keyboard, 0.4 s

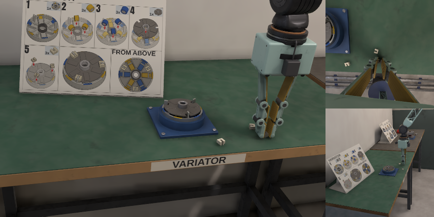R 306 501 872, 1 100 0, 99 -1 16, 15. Camera 529, 4 47 88, 100 -7 0

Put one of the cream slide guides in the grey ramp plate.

> a32 r43 w12 i5 e12 j4 x7
